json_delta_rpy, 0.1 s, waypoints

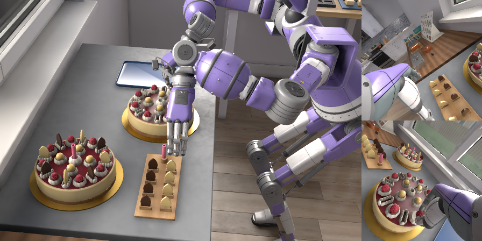R 523 34 900, 0 0 -100, 94 34 0, 7, tips 15 31 124, 15 63 126, 6 44 69, -10 41 62. L 561 442 983, 0 0 -100, -18 -98 0, 96, tips 15 12 123, 21 -106 124, 4 -106 125, -13 -107 122. Base. Camera 678 1414 1756, -11 -80 -59, -99 10 4

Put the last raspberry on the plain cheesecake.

{"right": {"position": {"x": -0.3, "y": 0.6, "z": -6.5}, "rotation": {"roll": 0.4, "pitch": -0.1, "yaw": 0.5}, "grip": 0.00, "thumb": {"thumb_x": -0.1, "thumb_y": 3.0, "thumb_z": -0.8}, "index": {"index_x": 0.1, "index_y": -3.0, "index_z": -0.3}, "middle": {"middle_x": -0.1, "middle_y": -0.1, "middle_z": -0.2}, "ring": {"ring_x": 0.0, "ring_y": 0.4, "ring_z": -0.4}}, "left": {"position": {"x": 0.0, "y": 0.0, "z": -0.1}, "rotation": {"roll": 0.2, "pitch": -0.2, "yaw": -0.2}}}
